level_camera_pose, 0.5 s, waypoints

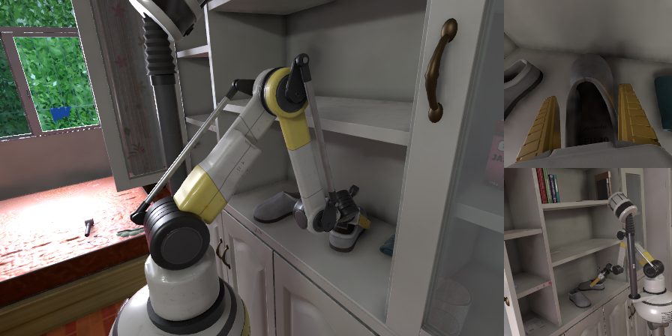R 319 547 903, 31 62 72, 89 7 -45, 111. Camera 603, -2 34 94, 100 6 0
R580637476531562572589507455111

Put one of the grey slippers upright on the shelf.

R581639478531562572589507455048
